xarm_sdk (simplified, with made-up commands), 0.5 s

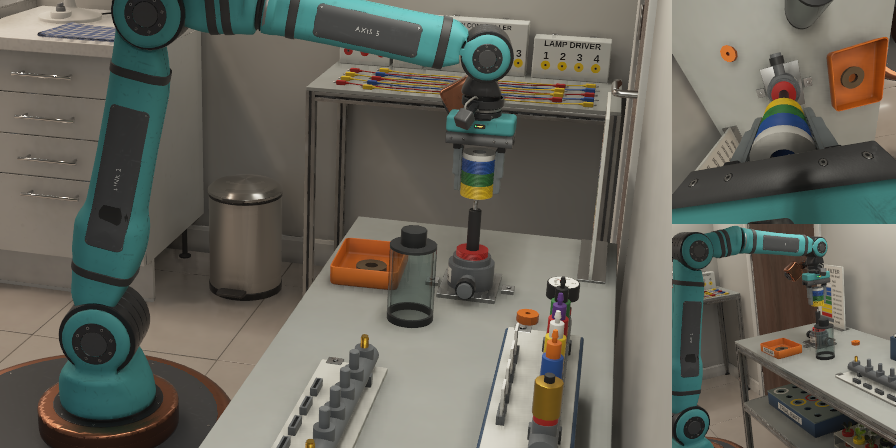R 687 202 190, 0 0 -100, -99 -15 0, 55. Camera 1161 -1556 767, -36 87 -34, 92 39 2
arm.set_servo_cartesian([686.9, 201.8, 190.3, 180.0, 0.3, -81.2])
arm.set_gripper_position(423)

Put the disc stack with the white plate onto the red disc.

arm.set_servo_cartesian([686.5, 202.2, 172.8, 180.1, 0.3, -81.2])
arm.set_gripper_position(346)
